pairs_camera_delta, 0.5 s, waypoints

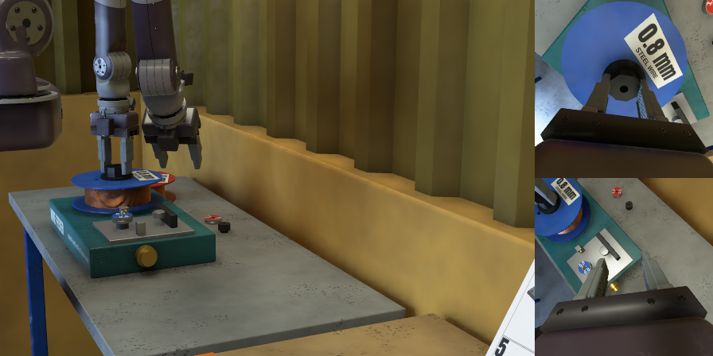R -164 -35 1581, 8 61 79, 99 3 -13, 54. L -332 -23 1849, 0 98 21, 92 9 -39, 43. Base. Camera 527, 0 -98 -22

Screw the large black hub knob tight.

R: position x=+0 y=+0 z=+0 rotation rx=+0.2 ry=-0.3 rz=+0.1 | L: position x=+2 y=-2 z=-2 rotation rx=-0.2 ry=+0.3 rz=-0.4 grip=+12 | base forward=+0 left=+0 turn_left=+0.0
